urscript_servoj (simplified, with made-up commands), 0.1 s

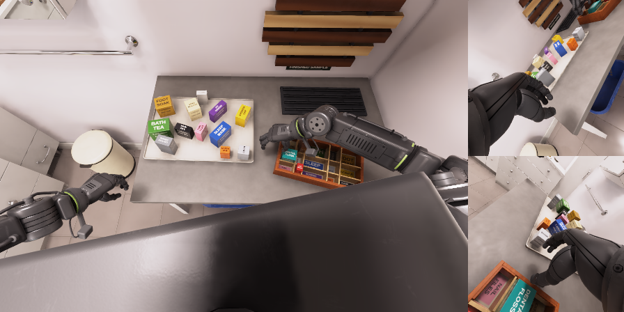R joints 9 56 -40 107 71 -47 -38, 387 -209 100, -2 -1 -100, 43 90 -1, 55, tips 13 5 105, 20 73 106, 5 73 106, -8 35 53, -18 33 48. L joints 4 88 -58 125 2 -12 57, 323 283 141, 8 -6 -99, -78 61 -10, 12, tips 13 -26 105, 20 -52 105, 6 -51 105, -9 -34 56, -18 -33 50. Torso joints 881. Base. Head -12 66. Camera 110 -12 728, 40 -8 -91, -20 -98 0
right: servoj([0.1632, 0.9721, -0.6946, 1.8741, 1.2393, -0.8226, -0.6697])
right: rq_move(81)
right: set_thumb([0.013, 0.005, 0.105])
right: set_index([0.020, 0.073, 0.106])
right: set_middle([0.005, 0.073, 0.106])
right: set_ring([-0.008, 0.035, 0.053])
right: set_little([-0.018, 0.033, 0.048])
left: servoj([0.0722, 1.5332, -1.0078, 2.1863, 0.0416, -0.2163, 0.9896])
left: rq_move(216)
left: set_thumb([0.013, -0.026, 0.105])
left: set_index([0.020, -0.052, 0.105])
left: set_middle([0.006, -0.051, 0.105])
left: set_ring([-0.009, -0.034, 0.056])
left: set_little([-0.018, -0.033, 0.050])
set_torso([0.881])
set_base([0.000, 0.000, 0.0000])
set_head([-0.2025, 1.1511])

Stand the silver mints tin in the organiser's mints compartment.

right: servoj([0.2895, 0.7778, -0.7764, 1.8277, 1.1003, -0.9262, -0.5960])
right: rq_move(80)
right: set_thumb([0.013, 0.006, 0.105])
right: set_ring([-0.008, 0.034, 0.054])
right: set_little([-0.018, 0.033, 0.049])
left: servoj([0.0710, 1.5338, -1.0072, 2.1867, 0.0366, -0.2157, 0.9941])
left: rq_move(217)
left: set_thumb([0.013, -0.026, 0.104])
left: set_middle([0.006, -0.051, 0.104])
set_base([0.000, 0.000, -0.0002])
set_head([-0.2023, 1.1497])
